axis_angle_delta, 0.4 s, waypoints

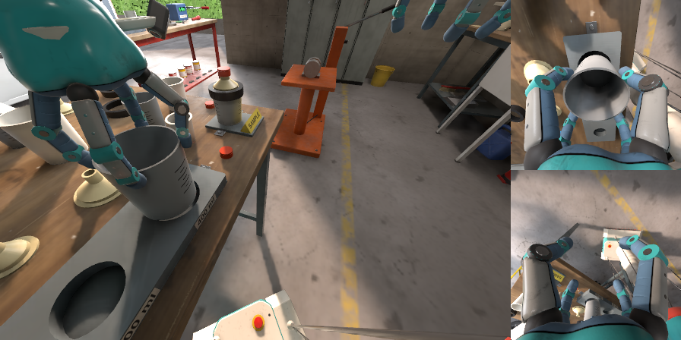R 349 -383 223, 1 1 -100, -74 67 0, 86, tips 0 -50 123, 50 0 123, 0 50 123, -50 0 123. L 345 42 127, 0 0 -100, 0 -100 0, 83, tips 0 50 124, 48 0 123, 0 -47 123, -48 0 123. Base. Head -21 46. Camera 151 -29 253, 65 -25 -72, -36 -93 0

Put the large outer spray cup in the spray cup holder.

right position: 0.0 0.0 0.0; gripper: 8.7; thumb: 0.0 0.0 0.0; index: 0.1 0.0 0.0; middle: 0.0 0.1 0.0; ring: -0.1 0.0 0.0
left position: 0.6 -0.2 -0.4; gripper: 6.9; thumb: 0.0 -0.5 0.0; index: -1.6 0.0 -0.2; middle: 0.0 1.5 -0.2; ring: 1.6 0.0 -0.2
base: 0.0 0.0 0.0
